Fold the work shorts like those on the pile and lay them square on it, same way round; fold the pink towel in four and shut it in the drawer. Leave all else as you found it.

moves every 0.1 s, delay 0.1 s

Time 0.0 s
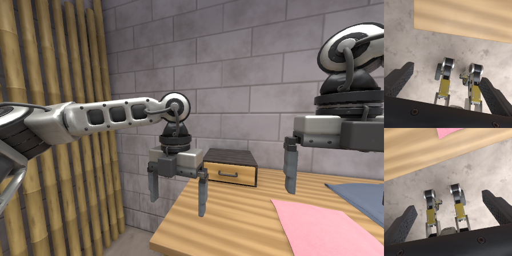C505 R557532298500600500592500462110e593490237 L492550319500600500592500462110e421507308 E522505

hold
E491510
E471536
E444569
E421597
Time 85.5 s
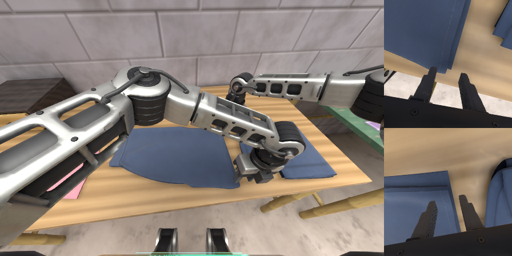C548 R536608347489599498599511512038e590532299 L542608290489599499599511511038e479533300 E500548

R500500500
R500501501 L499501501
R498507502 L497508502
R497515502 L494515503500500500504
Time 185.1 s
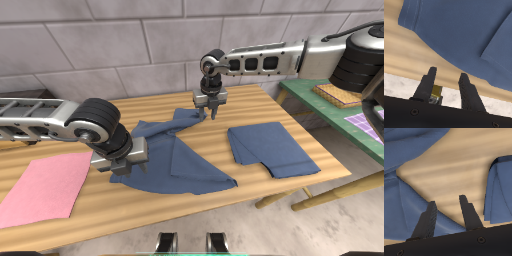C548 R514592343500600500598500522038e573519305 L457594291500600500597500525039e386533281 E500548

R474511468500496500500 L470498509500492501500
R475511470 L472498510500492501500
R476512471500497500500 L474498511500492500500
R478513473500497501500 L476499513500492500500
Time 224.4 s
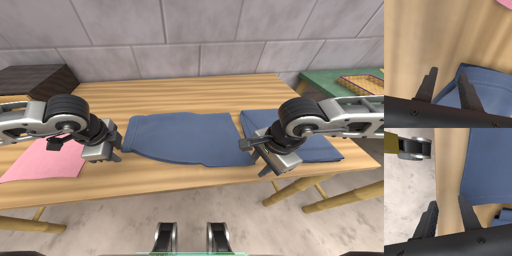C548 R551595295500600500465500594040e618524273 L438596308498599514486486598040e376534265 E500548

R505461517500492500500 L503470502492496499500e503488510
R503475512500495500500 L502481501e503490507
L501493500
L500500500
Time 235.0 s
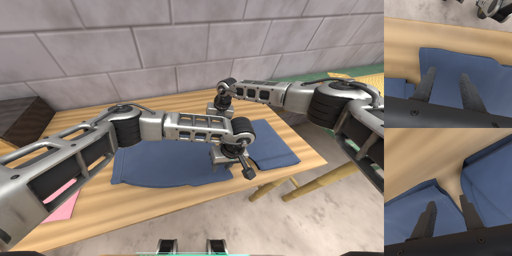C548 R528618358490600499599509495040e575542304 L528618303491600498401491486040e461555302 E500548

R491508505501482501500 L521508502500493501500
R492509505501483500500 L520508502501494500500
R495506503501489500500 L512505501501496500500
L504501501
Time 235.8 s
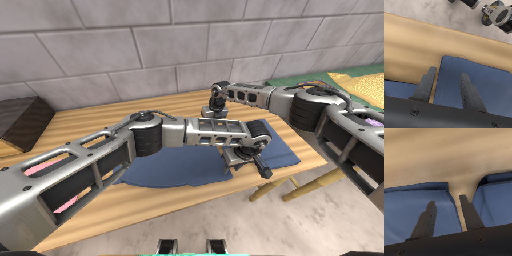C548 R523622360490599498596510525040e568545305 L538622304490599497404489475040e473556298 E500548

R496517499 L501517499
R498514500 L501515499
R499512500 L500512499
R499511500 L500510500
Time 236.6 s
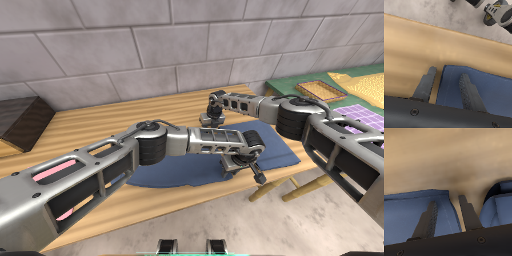C548 R522632360490599497596510525037e562551304 L538633304490599498404489475040e475560295 E500548

hold
L500503500
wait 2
R499504500500500500495 L499503500499500500495
R498503499499500500491 L498503499499500500491
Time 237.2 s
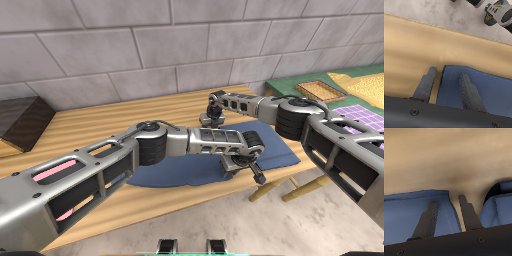C548 R522633360490599498596510525037e562552304 L538633304490599498404490475040e475561295 E500548

R497503499499500501500 L497502499
R497503499500500501495 L496502499500500501494
R497503498 L496502499
R498503498500500500495 L496502499499500501495
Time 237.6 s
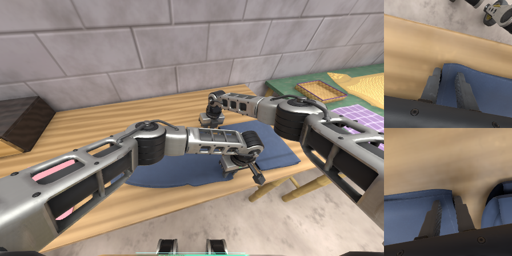C548 R521633360489599497596511525023e562552304 L537633304490599497404489475025e474561295 E500548

R497503499499500501500 L496502499499500501500
R497503499499500501494 L496502500499500502495
R497503498499500501500 L496502500
R497503498499500502495 L496502499500500502495
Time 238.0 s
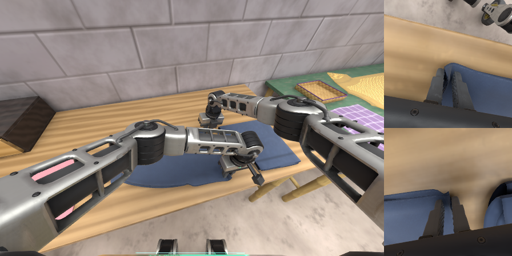C548 R520632360488599497596512525014e561552304 L536633303488599497404488475015e474561295 E500548

R497503498 L496502499
R497504498499500502497 L496502499499500502496
R496503498499500502500 L496502499
R498505498499500502500 L496502499499500502500
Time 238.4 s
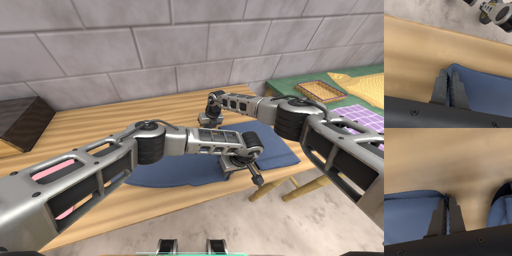C548 R519632360486599497596515525006e562552304 L535633303486599497404485475006e474561295 E500548

R498505498499500503500 L497502500499499503500
L498502500499499503500
R499504498499500501500 L498502500499500502500
hold
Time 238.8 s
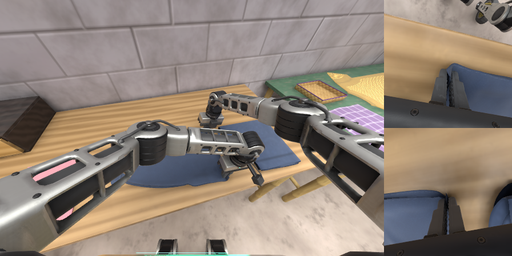C548 R518632360482598496595518525005e562552304 L534633303482598496405482475006e475560295 E500548

hold
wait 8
R498500498 L498497500
R496494498 L496492499
R495489498 L494487499
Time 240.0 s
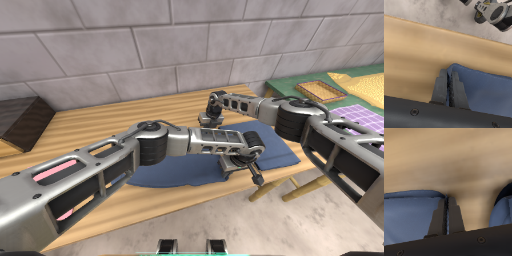C548 R518632359482598496595518525005e562552304 L534632303482598496405481475006e475560295 E500548

R493484498 L493484498
R490482498500500499500 L491482498500500499500
R487480497500500498500 L487480497501500497500
R482477496501500496500 L482478496501500496500
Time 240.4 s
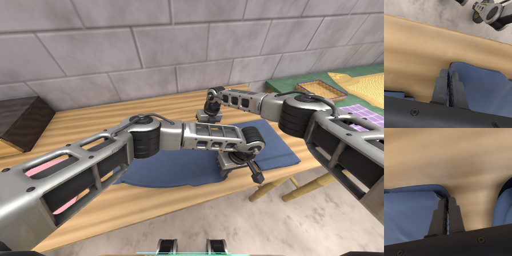C548 R515626358483598496595518525005e563549305 L531626302482598496405482475005e470558298 E500548

R478475495501500496500 L478475494501500496500
R474473493501500496500 L474473493500500497500
R474473493501500497500 L473473492500500497500
R482483495 L483483495
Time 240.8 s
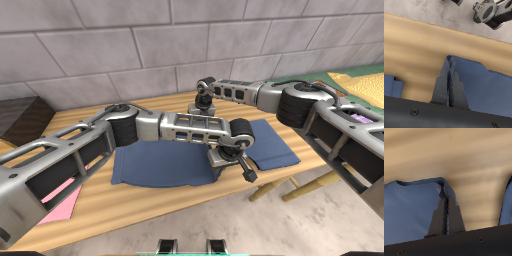C548 R506615356488599497596512525005e560543306 L522615300488599497404488475005e456554303 E500548

R493494499500500499500 L494494498
R500500500
hold
hold
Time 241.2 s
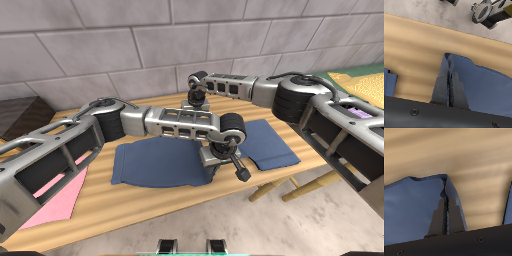C548 R501611355490599497596510525005e556540307 L517611298490599497404489475005e451552305 E500548

hold
hold
hold
hold
hold
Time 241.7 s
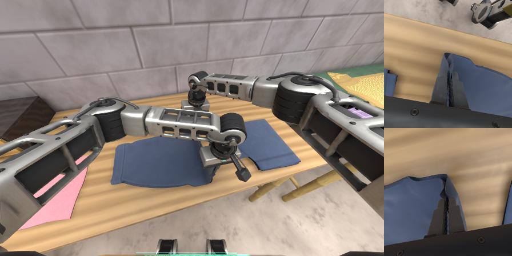C548 R501611355490599497596510525005e557540307 L517611298490599497404489475005e451552305 E500548

hold
R488489497 L488489497
R476477495 L476478495
R469471493500500501500 L471472494
R472472493e482484501 L473472493
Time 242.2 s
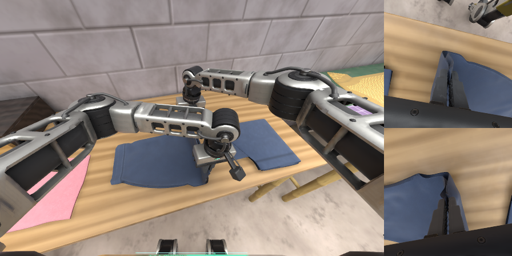C548 R495605354490599497596510525005e554538307 L511605297490599497404489475005e446550306 E500548

R475471494e483482500 L475471493500500501500e479481503
R476470494 L475471494e479470504
R478470493 L477470494e479470503
R480470494 L478470493499500501500e480470501
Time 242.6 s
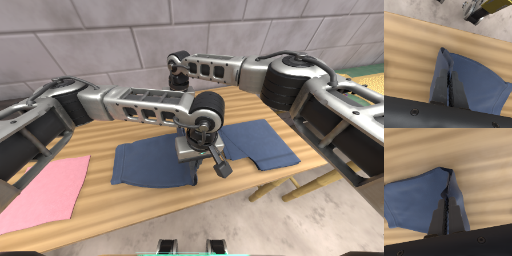C548 R484592351489599497596511525005e546531307 L500592294489599498404489475005e436542307 E500548

R483469495500500501500 L480469494e484468499
R485469495 L482469494e485472498
R488468495 L484468494e484470496
R488467495500501500500 L485466493500502500500e485469495
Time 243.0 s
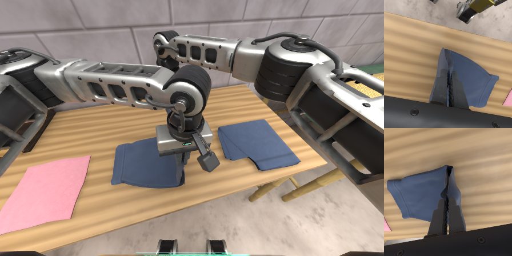C548 R477580349488599497596512525005e541525306 L492580292489599497404488475005e428530307 E500548

R489464495500502500500 L486464493500503500500e487473494
R490463495500503499500 L488464493e488470492
R491463495500503499500 L488463493500502500500e488466489
R492462494500502500500 L489462493500503500500e489470489
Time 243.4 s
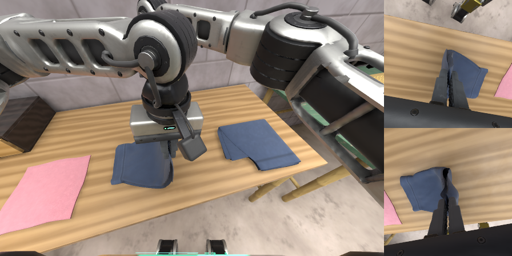C548 R473564347489599498597511522005e536517304 L486564289489599498403489478005e422516304 E500548

R493463495500502500500 L489463493e489468486
R495464495500503500500 L490465494499502500500e489470485
R496467495 L490467495499502500500
R498468496500503499500 L490469496500503500500e489480486
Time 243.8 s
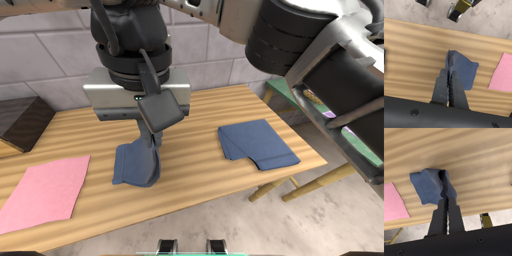C548 R470548344489599498598511518005e531509301 L481548286489599498402489482005e417503299 E500548

R501470497500505499500 L489470497500506500500e487478483
R503471497500508499500 L489471498500508499500e488478481
R506471498500510500500 L490471498500509500500e489481482
R508471498500510500500 L490471498500510500500e491482482
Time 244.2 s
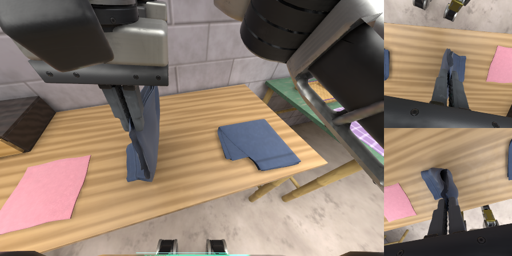C548 R470536343490600499599510509005e526503297 L477536285490600499401490491005e412494292 E500548

R510471498500510499500 L490471498500510500500e491481480
R511472498500510499500 L489472498500510500500e490480478
R512474498500510500500 L489475498500510500500e491483478
R514476499500510500500 L491477499500510500500e493486481
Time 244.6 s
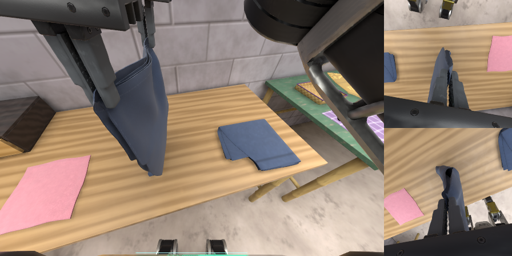C548 R475524342491600500599509495005e525497294 L472524284490600501401490506005e408486283 E500548

R514479498500509499500 L492479499500509500500e494489483
R514482498500509499500 L492482499500509500500e494491485
R513487497500510500500 L492486498500510500500e495495490
R513490496500511500500 L493490499500510500500e495497491
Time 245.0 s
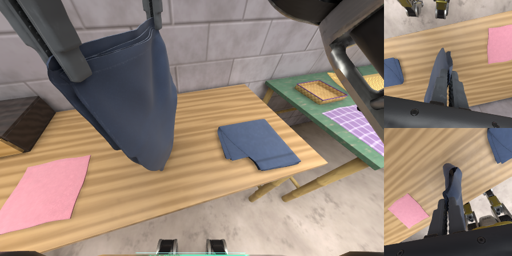C548 R481515341492600502598509481005e527493292 L469515284491600502402491519005e405481276 E500548

R512493495500512500500 L494494500500512500500e494497491
R511496494499514500500 L493496500499515500500e494500494
R511497493499516500500 L493497501499516500500e494501495
R512497493499516499500 L494497502500516500500e494500494
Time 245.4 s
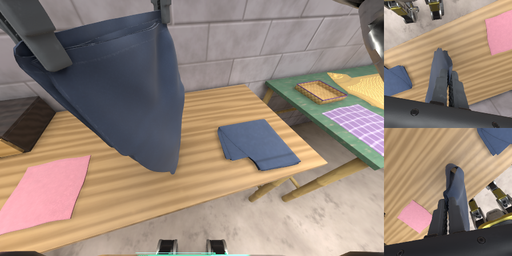C548 R485513339492600503592509462005e537490294 L466513284492600503408492538005e403480273 E500548

R512497491500516499500 L494497503500516500500e495502496
R512497490500516500500 L494497504500516500500e495505500
R513497489499516500500e522492498 L494497505500516500500e495504499
R513497488499516500500e521488494 L494497506500516500500e495501496
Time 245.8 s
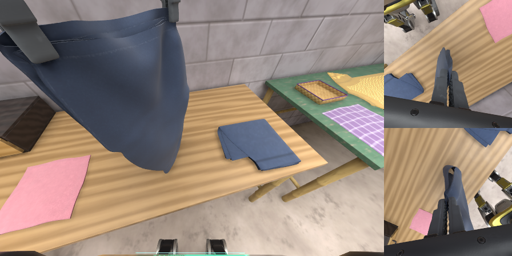C548 R490512335493600505581508441005e546488294 L463511285493600504420492559005e400481271 E500548

R513497486499516500500e520489494 L494498506500516500500e495502497
R513497485499516500500 L493498507499515499500e495503497
R513498486499516500500 L494498509499515499500e495502496
R513498485500516499500 L494498510500516500500e496502498
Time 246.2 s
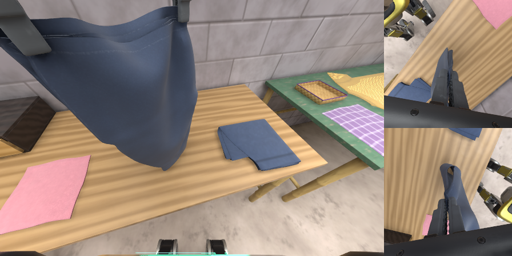C548 R496511329495600505564507424005e555484292 L460511288495600505435493576005e398482270 E500548

R513498483500516499500 L494498510500516500500e497502498
R513498482499516500500 L494498510500516500500e497501497
R513499481499516500500 L494499511500516500500e497502499
R514498481499516500500 L495499512500516500500e498501500
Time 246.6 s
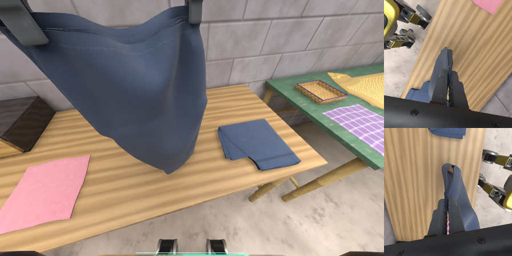C548 R501510322497600505545506411005e563481289 L458510293497600506455493589005e397483269 E500548

R514498480499516500500 L495499512500516500500e499501499
R514498479500516500500 L495498513500516500500e499502500
R514499478500516499500 L495499513500516500500e499501501
R514499478499516499500 L496499514500516500500e500499500
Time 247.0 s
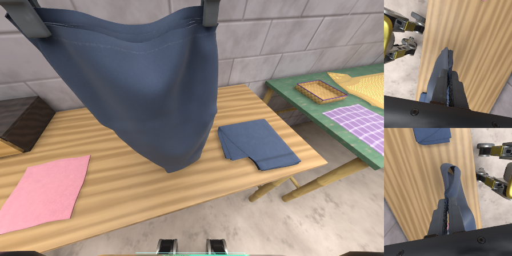C548 R507510313498600506522506403005e571478285 L456510298498600506478494597005e396484269 E500548

R514499477499516500500 L496500514499516500500e500500501
R514499478499515500500 L497500513499515500500e501501502
R509499486499509500500 L498500508500509500500e500501501
Le500500499
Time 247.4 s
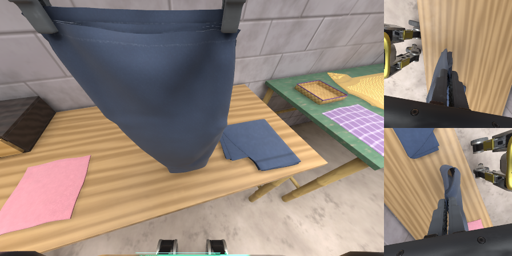C548 R513510304500600505500505400005e578475280 L454510304500600505500495600005e396484270 E500548

hold
L500499500500500500500
L500499500
hold
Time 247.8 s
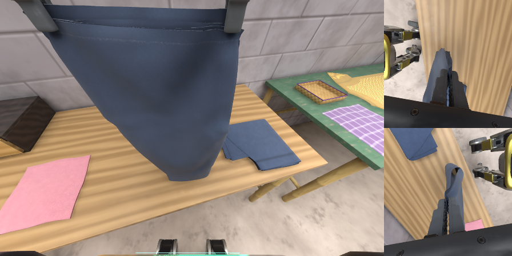C548 R513510304500600505500505400005e579475279 L454510304500600505500495600005e396484269 E500548

R500500500
hold
hold
hold
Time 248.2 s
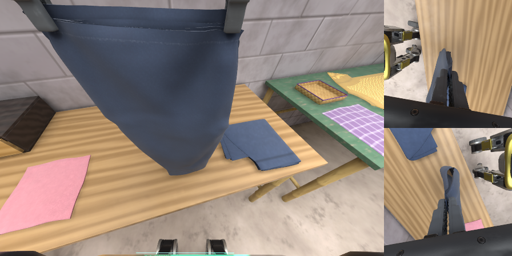C548 R513510304500600505500505400005e579475279 L454510304500600505500495600005e396484269 E500548

hold
hold
hold
hold
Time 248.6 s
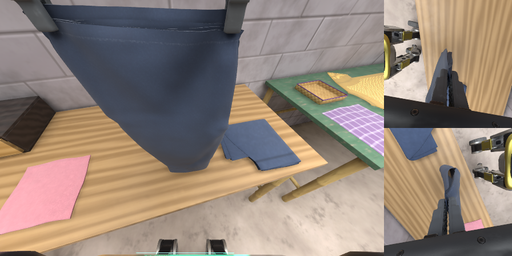C548 R513510304500600505500505400005e579475279 L454510304500600505500495600005e396484269 E500548

hold
hold
hold
hold
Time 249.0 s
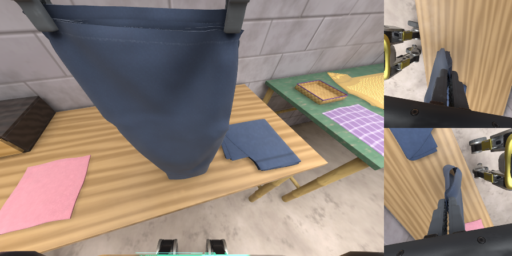C548 R513510304500600505500505400005e579475279 L454510304500600505500495600005e396484269 E500548

hold
hold
hold
hold
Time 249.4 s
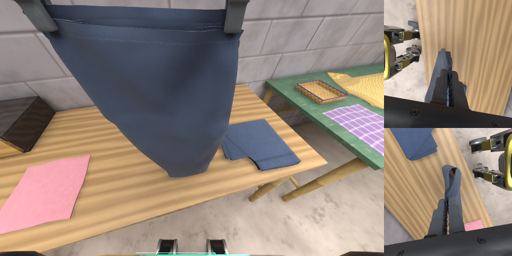C548 R513510304500600505500505400005e579475279 L454510304500600505500495600005e396484269 E500548

hold
hold
hold
hold
